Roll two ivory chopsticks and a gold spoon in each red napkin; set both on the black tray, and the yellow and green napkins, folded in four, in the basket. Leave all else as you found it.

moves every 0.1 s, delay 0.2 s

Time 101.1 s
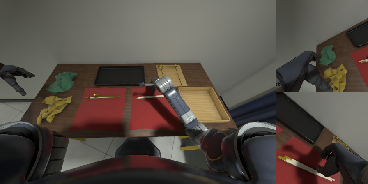C558 R529641347500600501499499600029t515525624i521568626m504568625r487569621l473571610e577626269 L364592321500600500530500404096t515512623i521394624m504394625r487393622l472396602e380587235 E500557

R523497532503499500500
R525497535504500500500
R527497538504500500500
R527498539505500500500e512486515
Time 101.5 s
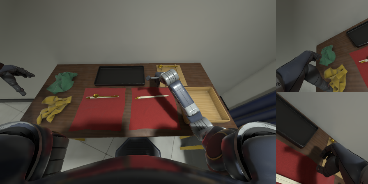C558 R538639361500600505499495600029t515525624i521568626m504568625r487569621l473571610e581622274 L364592321500600500529500404096t515512623i521394624m504394625r487393622l472396602e380587235 E500557

R527498539505500501500
R528498539505500501500
R526498539504499500500
R525499538504499500500
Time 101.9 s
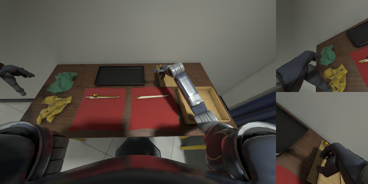C558 R549639379499599511499489599029t515525624i521568626m504569625r487569621l473571610e586617281 L364592321500600500530500404096t515512623i521394624m504394625r487393622l472396602e380587235 E500557

R523499535505500500500
R521499533504500500500
R518499530504500500500
R515500526
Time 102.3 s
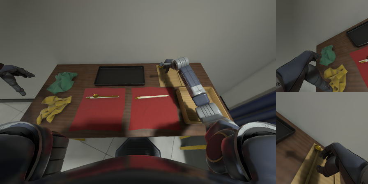C558 R559638396499599516498484599029t515525624i521568626m504569625r487569621l473571610e587610288 L364592321500600500530500404096t515512623i521394624m504394625r487393622l472396602e380587234 E500557

R512502523503500500500
R510504521503499500500e497487514
R509509520e495487514
R509513520502500500500e491488515
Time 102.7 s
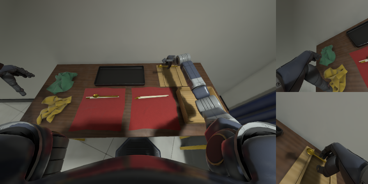C558 R565639408499598520497480598029t515525624i521568626m504569625r487569621l473571610e586604295 L364592321500600500530500404096t515512623i521394624m504394625r487393622l472396602e380587234 E500557

R508515519503500500500
R507514516
R505511511
R504507507501500500500
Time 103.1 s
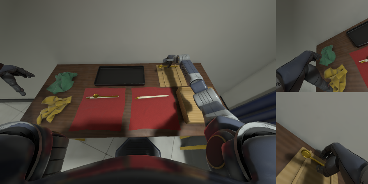C558 R569645417499597522497478597029t515525624i521568626m504569625r487569621l473571610e583599301 L364592321500600500530500404096t515512623i521394624m504394625r487393622l472396602e380587234 E500557

R503504503
hold
hold
hold
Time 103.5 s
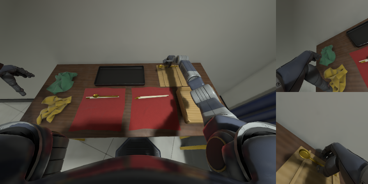C558 R570648420499597523496477597029t515525624i521568626m504569625r487569621l473571610e579596305 L364592321500600500529500404096t515512623i521394624m504394625r487393622l472396602e380587234 E500557

R500501498i500499500r500499500
R500503499r500498500l500498500
R500505499499500500500t501505499i500497499m500499500
R501505499498500500500t500503500i500498500m500497500r500498500l500497500
R501506499498500500500t500503500i500497500m500499500
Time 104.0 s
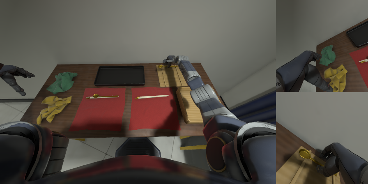C558 R570649420499597523497477597028t515525624i521567626m504569625r487568621l472570610e579596305 L364592321500600500529500404096t515512623i521394624m504394625r487393622l472396602e380587234 E500557

R500506499i500499500m500497500r500498500
R500505499499500500500t500503500i500498500m500499500r500499500
R501503499t500500501i501500500m500498500
R501503499499500500500i500501500
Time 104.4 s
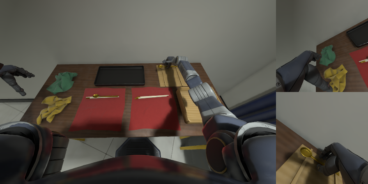C558 R570652420499598521497479598022t515529624i521564625m504566625r487566621l472568610e577595307 L364592321500600500530500404096t515512623i521394624m504394625r487393622l472396602e380587234 E500557

Rt500499500i500501500
hold
Rt500499500
Rt500504500i500496500m500496500r500496500l500495500
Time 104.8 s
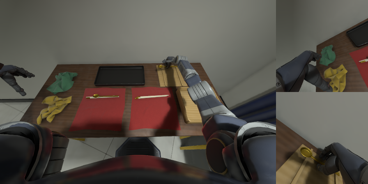C558 R570652421499598520497480598021t515529625i521565625m504564625r487565621l472568610e575594309 L364592321500600500530500404096t515512623i521394624m504394625r487393622l472396602e380587235 E500557

R501504497i500495500m500495500r500495500
R501505498t500505500i500495500m500495500r500495500l500494500
Rt500504500i500495500m500495500r500495500l500494500
R501504498t500504500i500495500m500495500r500495500l500494500
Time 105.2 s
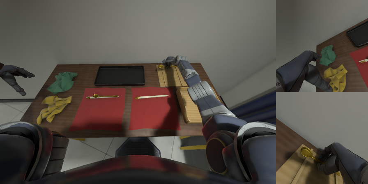C558 R570652421499598520497480598014t515533624i521561625m504560625r487561621l472563610e575594308 L364592321500600500529500404096t515512623i521394624m504394625r487393622l472396602e380587235 E500557

Rt500504500i500494500m500495500r500495500l500494500
Rt500499500i500494500m500499500r500495500l500495500
Rt500501499i500498499m500499499r500494500l500495500
Rt501507498i500497498m500498499r500499499
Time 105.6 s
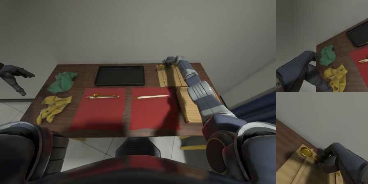C558 R570652421499598520497480598006t515535625i521555626m504556626r487556622l472555610e575594308 L364592321500600500529500404096t515512623i521394624m504394625r487393622l472396602e380587235 E500557

Rt502513496i499495497m500497498r501497499
Rt502516495i499494497m500496498
Rr501498499
Rt501513496i500493498r500497499
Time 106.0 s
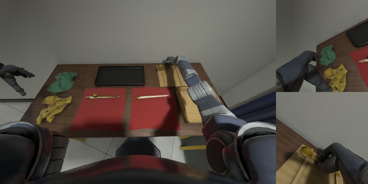C558 R570652421499598520496480598004t515536624i521555625m504555625r487554622l472551610e575594308 L364592321500600500529500404096t515512623i521394624m504394625r487393622l472396602e380587235 E500557

hold
Rr500498499
hold
R501500497
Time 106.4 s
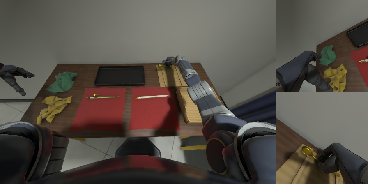C558 R570652421499598520496480598003t515537624i521555626m504555625r487554622l472551610e575594308 L364592321500600500529500404096t515512623i521394624m504394625r487393622l472396602e380587235 E500557

R501497495
R501491494
R500485493
R500483492
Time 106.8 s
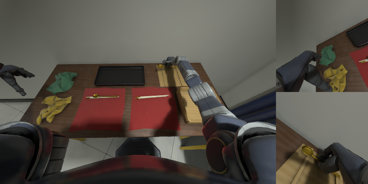C558 R570652419499598519497481598003t515537624i521555626m504555625r487554622l472551610e576595307 L364592321500600499529499404096t515512623i521394624m504394625r487393622l472396602e380587234 E500557

R500484492
R500487494
R500491496
hold
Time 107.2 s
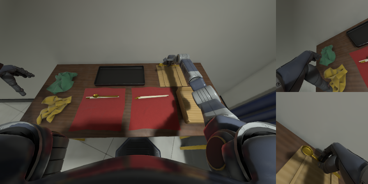C558 R570645417499598520497480598003t515537624i521555626m504555625r487554621l472551610e581597304 L364592321500600500529500404096t515512623i521394624m504394625r487393622l472396602e380587234 E500557

hold
R501499499
Rt500513496i499492497
hold
hold
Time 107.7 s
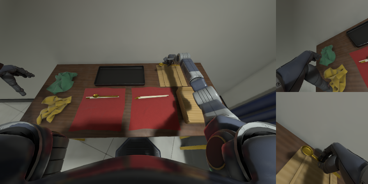C558 R570643416499598519497481598003t515537624i521555626m504555625r487554621l472551610e582597303 L364592321500600500529500404096t515512623i521394624m504394625r487393622l472396602e380587234 E500557

R499499496
R497499493
R495500488
R492500484
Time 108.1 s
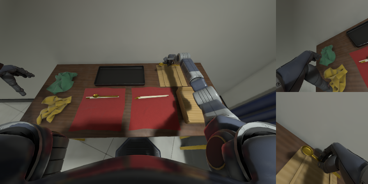C558 R569643416499598520497480598003t515537624i521555626m504555625r487554621l472551610e582598303 L364592321500600500530500404096t515512623i521394624m504394625r487393622l472396602e380587234 E500557

R489499479499499500500e508511487
R488499476e508512485
R486500472e506515483
R484500469498499500500t499513495
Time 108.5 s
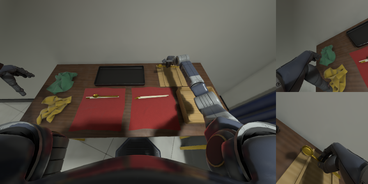C558 R566643410499598519496481598003t515537624i521555626m504555625r487554621l472551610e585602298 L364592321500600500529500404096t515512623i521394624m504394625r487393622l472396602e380587234 E500557

R482500467
R481500465498499500500
R481501464
R481500463498499500500
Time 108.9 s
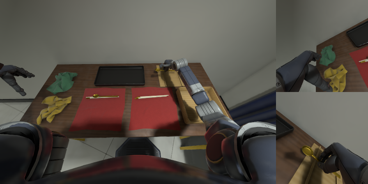C558 R558644397499598517495483598003t515537624i521555626m504555625r487554621l472551610e587610289 L364592321500600500530500404096t515512623i521394624m504394625r487393622l472396602e380587234 E500557

R480501462
R481501462498499500500e496515479
R482501463e495513480
R483500464498499500500
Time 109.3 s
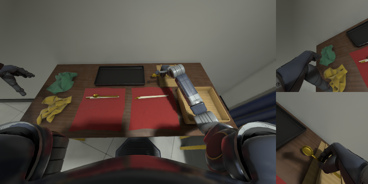C558 R550644381499599516494484599003t515537624i521555626m504555625r487554621l472551610e585618279 L364592321500600500529500404096t515512623i521394624m504394625r487393622l472396602e380587234 E500557

R483501466
R485501468498499500500
R487501471
R489502473
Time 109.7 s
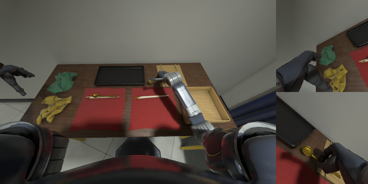C558 R542644366499599514493486599003t515537624i521555626m504555625r487554621l472551610e582624269 L364592321500600500530500404096t515512623i521394624m504394625r487393622l472396602e380587235 E500557

R490502474499500500500
R491502475498500500500e490507482
R491503475e488507481
R492504476499499500500e482508476
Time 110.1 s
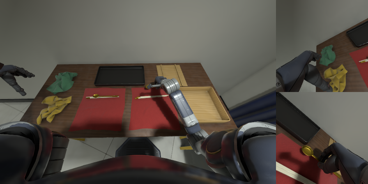C558 R536645354499599512493488599003t515537624i521555626m504555625r487554621l472551610e576629260 L364592321500600500530500404096t515512623i521394624m504394625r487393622l472396602e380587235 E500557

R492504477499499500500
R493505480
R496505485
R498505490
